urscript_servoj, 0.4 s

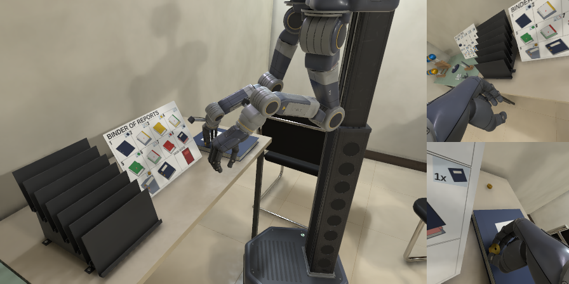R joints 20 21 -59 59 -17 -83 113, 459 -206 46, 0 0 -100, 30 -95 0, 15, tips 18 30 124, 21 62 125, 4 58 125, -13 55 121, -28 57 109. L joints 55 -20 -21 126 6 -72 -22, 343 302 241, 0 0 -100, -97 -26 0, 20, tips 15 -29 124, 21 -64 126, 4 -64 125, -12 -65 122, -28 -67 109. Torso joints 759. Base. Camera 296 1095 739, 9 -88 -47, -100 -10 -1
servoj([0.3461, 0.3617, -1.0340, 1.0244, -0.3004, -1.4404, 1.9644]) # right
rq_move(215) # right
set_thumb([0.018, 0.030, 0.124]) # right
set_index([0.021, 0.062, 0.125]) # right
set_middle([0.004, 0.058, 0.125]) # right
set_ring([-0.013, 0.055, 0.121]) # right
set_little([-0.028, 0.057, 0.109]) # right
servoj([0.9532, -0.3543, -0.3685, 2.1932, 0.1054, -1.2566, -0.3822]) # left
rq_move(202) # left
set_thumb([0.015, -0.029, 0.124]) # left
set_index([0.021, -0.064, 0.126]) # left
set_middle([0.004, -0.064, 0.125]) # left
set_ring([-0.012, -0.065, 0.122]) # left
set_little([-0.028, -0.067, 0.109]) # left
set_torso([0.759])
set_base([0.000, 0.000, 0.0000])

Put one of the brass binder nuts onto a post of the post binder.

servoj([0.3435, 0.3662, -1.0403, 1.0226, -0.3023, -1.4249, 1.9417]) # right
rq_move(219) # right
set_thumb([0.018, 0.029, 0.124]) # right
set_index([0.021, 0.063, 0.125]) # right
set_middle([0.004, 0.059, 0.125]) # right
set_ring([-0.013, 0.056, 0.121]) # right
set_little([-0.028, 0.058, 0.109]) # right
rq_move(203) # left
set_thumb([0.015, -0.030, 0.124]) # left
set_index([0.021, -0.065, 0.126]) # left
set_base([0.000, 0.000, -0.0005])
